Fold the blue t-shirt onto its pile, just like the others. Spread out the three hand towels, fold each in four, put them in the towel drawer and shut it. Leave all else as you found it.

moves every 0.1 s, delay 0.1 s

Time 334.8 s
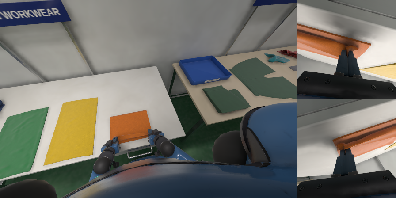C555 R501682309461569561408477468003e587636225 L443683296496571570402512483004e439630176 E488555

R502493506500502496500 L497492506499499502500
R500486510500502495500 L495486510499499503500
R499479515501502495500 L494479514499499503500
R498473519501501495500 L493473519
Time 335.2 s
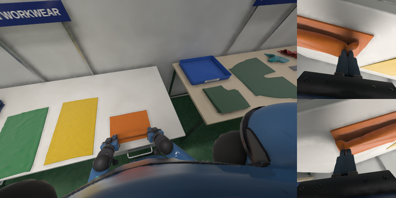C555 R500677312466571562406481470003e585638227 L442678299495572570402510482004e439632178 E488555

R497468522500501495500 L492469522499498502500
R496464526500502495500 L492465525498498503500
R495462529500502495500 L491462528
R495461530501502495500 L491461530499499503500
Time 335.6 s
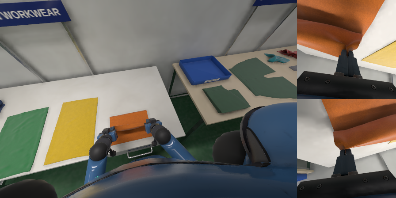C555 R498662322470572563405486472003e573644233 L440663309492573568402508481004e441639190 E488555

R495461531501502495500 L490461531499499503500
R494462532500502495500 L490462532499498503500
R494463533500502495500 L490464532499498503500
R495466533501502495500 L490467532
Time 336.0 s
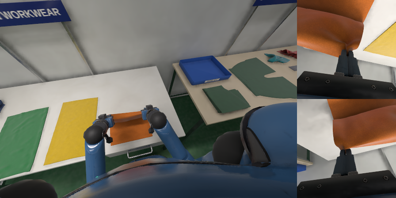C555 R495645335476573564404491474003e555649248 L437646322489573568402505479004e443648214 E488555

R495471532501502495500 L490471531498499503500
R495477531501502495500 L490477529498498503500
R496483529501502495500 L491483528499498503500
R497491528500502496500 L491491528
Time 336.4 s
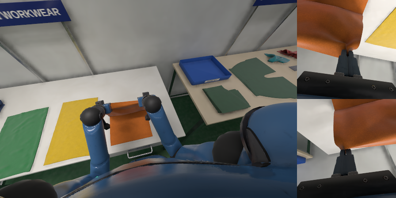C555 R492633348481574565403497475003e539648266 L434634335487574566402502478004e443649239 E488555

R497498527 L491499527
R497506525501501498500 L492506524
R497510522 L492510521
R499512515 L494512513
